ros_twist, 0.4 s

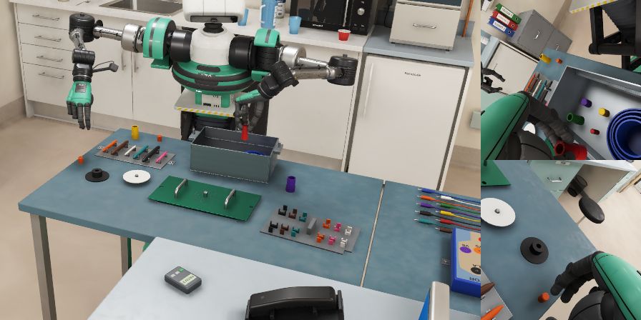R 448 -330 972, -1 0 -100, 97 26 0, 25, tips 15 27 125, 24 67 126, 6 66 125, -10 40 66, -21 39 60. L 425 206 1027, 19 -10 -98, 48 88 1, 9, tips 15 -33 124, 23 -55 125, 6 -59 125, -10 -42 56, -22 -42 51. Base. Camera 2094 465 1750, -88 -14 -45, -19 98 6

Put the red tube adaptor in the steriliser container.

right_twist: {linear: {x: 0.000, y: 0.000, z: 0.000}, angular: {x: 0.00, y: 0.00, z: 0.00}}
right_gripper: {position: 0.025}
right_thumb: {thumb_x: 0.000, thumb_y: 0.000, thumb_z: 0.000}
right_index: {index_x: 0.000, index_y: 0.000, index_z: 0.000}
right_middle: {middle_x: 0.000, middle_y: 0.000, middle_z: 0.000}
right_ring: {ring_x: 0.000, ring_y: 0.000, ring_z: 0.000}
right_little: {little_x: 0.000, little_y: 0.000, little_z: 0.000}
left_twist: {linear: {x: -0.018, y: -0.144, z: -0.089}, angular: {x: 0.00, y: -0.01, z: -0.45}}
left_gripper: {position: 0.000}
left_thumb: {thumb_x: 0.000, thumb_y: 0.000, thumb_z: 0.000}
left_index: {index_x: 0.000, index_y: 0.000, index_z: 0.000}
left_middle: {middle_x: 0.000, middle_y: 0.000, middle_z: 0.000}
left_ring: {ring_x: 0.000, ring_y: 0.000, ring_z: 0.000}
left_little: {little_x: 0.000, little_y: 0.000, little_z: 0.000}
cmd_vel: {linear: {x: 0.000, y: 0.000}, angular: {z: 0.000}}
